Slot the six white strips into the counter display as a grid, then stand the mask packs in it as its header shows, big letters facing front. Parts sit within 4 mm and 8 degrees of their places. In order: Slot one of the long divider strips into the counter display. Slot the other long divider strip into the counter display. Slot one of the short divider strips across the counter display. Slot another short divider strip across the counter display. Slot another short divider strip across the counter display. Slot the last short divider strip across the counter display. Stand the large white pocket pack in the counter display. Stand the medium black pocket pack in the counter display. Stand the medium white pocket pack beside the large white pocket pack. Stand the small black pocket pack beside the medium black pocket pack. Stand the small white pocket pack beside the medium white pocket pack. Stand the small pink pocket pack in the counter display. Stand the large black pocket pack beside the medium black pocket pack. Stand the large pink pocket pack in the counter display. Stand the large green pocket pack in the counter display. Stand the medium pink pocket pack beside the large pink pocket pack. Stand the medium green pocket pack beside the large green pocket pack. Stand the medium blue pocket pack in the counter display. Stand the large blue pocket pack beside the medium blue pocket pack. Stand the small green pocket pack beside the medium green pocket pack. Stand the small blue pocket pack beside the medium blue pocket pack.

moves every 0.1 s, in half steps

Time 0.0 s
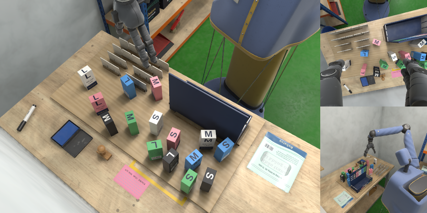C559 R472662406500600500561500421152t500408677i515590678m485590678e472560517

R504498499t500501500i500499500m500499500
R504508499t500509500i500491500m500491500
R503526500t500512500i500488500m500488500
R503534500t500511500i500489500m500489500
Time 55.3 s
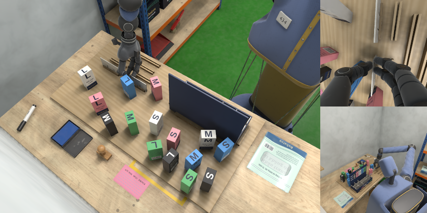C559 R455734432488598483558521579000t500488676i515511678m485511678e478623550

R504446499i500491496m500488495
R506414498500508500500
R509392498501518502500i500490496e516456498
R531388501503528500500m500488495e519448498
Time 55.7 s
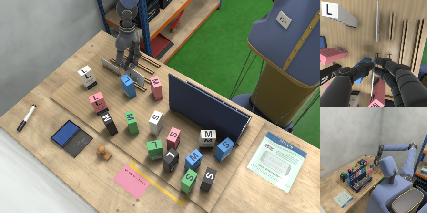C559 R456717432486598484563521575000t500490676i515511678m485510678e481617551

R559400505502536499500e520450500
R588424505502542499500e518454494
R611448503502548499500e513454477
R622470491502552499500e507454459
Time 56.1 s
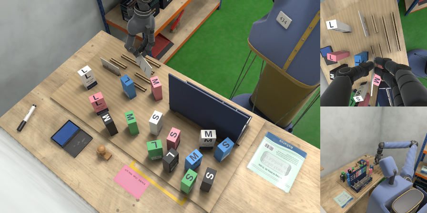C559 R473700433482598489583521551000t500490676i515511678m485510678e485605549

R623484483502554499500e505448438
R619496474502554496500e518424423
R615504469502554496500e521422410
R615510462500556497500e512442395
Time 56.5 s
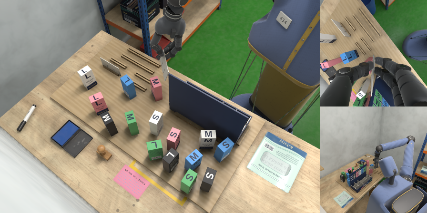C559 R499699428479598497597521514000t500490676i515511678m485510678e489589531

R614514455500556497500e505458382
R611520444500554497500e507466368
R608526434500554497500e508478357
R602530426500550497500e508490357
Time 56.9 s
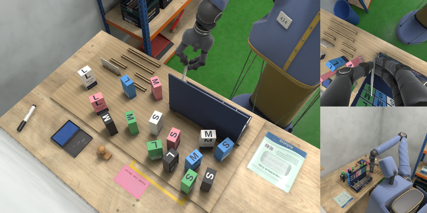C559 R522703417480598506594521473000t500490676i515511678m485510678e492579501

R594534422498546497500e512502359
R581538425498538497500e526494376
R563538434499528498500e536486396
R540532451499520498500t500511495i500489495e522500427
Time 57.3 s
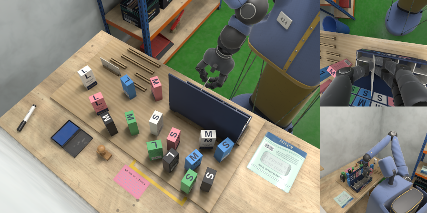C559 R539711401482598511582521447000t500490676i515511678m485510678e500576471

R521526468499512498500e500516457
R509518485499506498500e491518482
R504508495e492510496
hold
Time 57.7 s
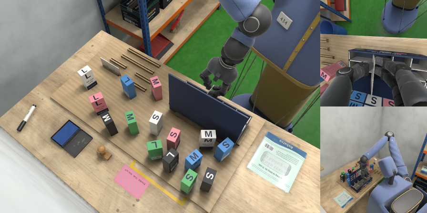C559 R542716397484598512579520442000t500490676i515511678m485510678e500578464

hold
hold
R504498499
R503498500498500497500e491504517
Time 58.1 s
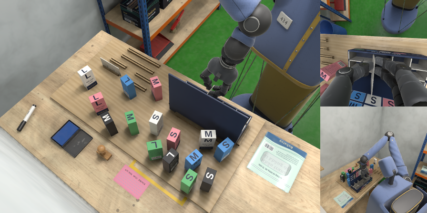C559 R542716397484598512579520442000t500490676i515511678m485510678e500578464

R497502500488498484500e469512564
R493506501479498473500
R491508505474498470500
R494514502481498479500
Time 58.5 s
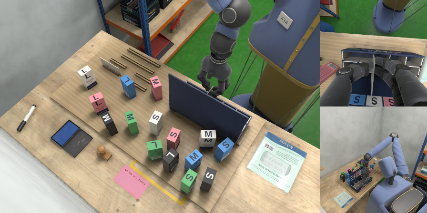C559 R541717397500600499581499442000t500490676i515511678m485510678e489585484

R500520497
R507530492e488520491
R506536495500500500500e489522489
R503536500
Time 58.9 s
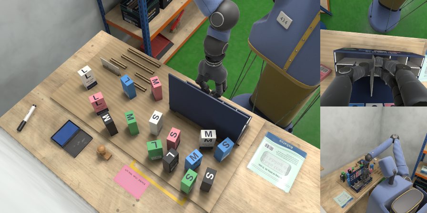C559 R541723396504600496582494442000t500491676i515511678m485510678e486591484

R498532504
R500522503
hold
hold
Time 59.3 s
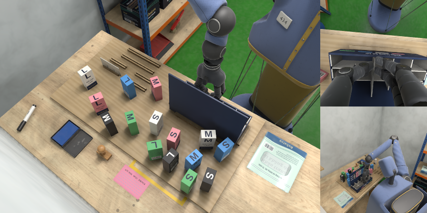C559 R541728397504600495581494442000t500490676i515511678m485510678e484594483

hold
Rt500509497i500490496m500490496
Rt500504498i500496498m500496498
Rt500499500i500501500m500501500
R502496499t500498500i500502500m500502500
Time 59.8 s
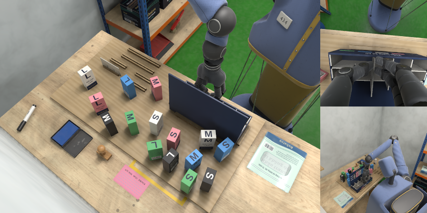C559 R541728397504600495581494442000t500490676i515512678m485511679e484594483

Rt500497500i500503500m500503500
Rt500496500i500504500m500504500
Rt500495500i500504500m500505500
Ri500502500m500503500
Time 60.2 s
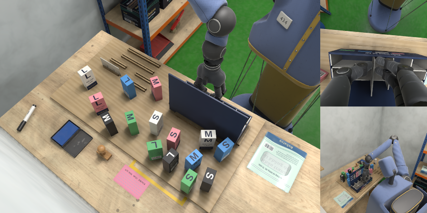C559 R541728397504600495581494442008t500485676i515516678m485515679e484594483

Rt500497500
hold
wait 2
R503496500
R503490500
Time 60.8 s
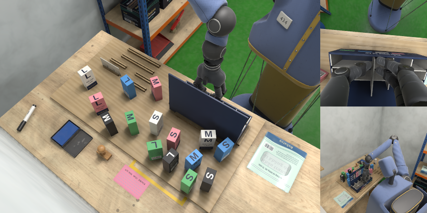C559 R541728397504600495581494442012t500482676i515516678m485516679e484594483

R503484498
R493476488505502504500
R480470475510504510500
R470478468e521476471
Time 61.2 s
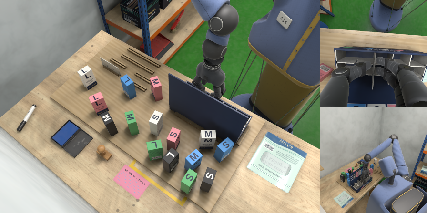C559 R538723394501600499581499441012t500482676i515516678m485516679e487590479

R464492473502502503500e507496492
R473504488
R489514499
R500516500
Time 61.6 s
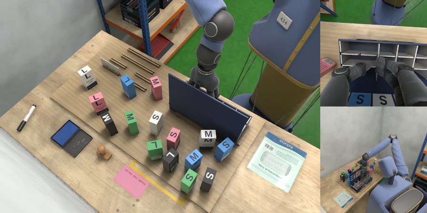C559 R532724391500600500580500440011t500482676i515516678m485516678e488590478

R506518498m500501500
R506522498
R503522500
R501522502
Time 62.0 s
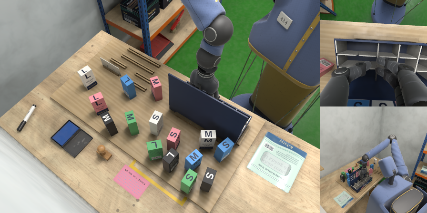C559 R532728390500600500580500440012t500482676i515517678m485517678e486593476

R501522502
R501518502501500502500
R502514503
R502514503i500502502m500502502
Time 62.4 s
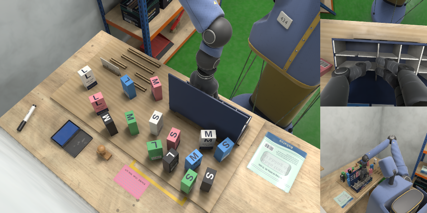C559 R532730390500600500580500440010t500482676i515515677m485515677e486594476

Rm500503502
R502504503i500503502
R502492503i500503503e506490498
R504472502i500503502m500503502e511478507
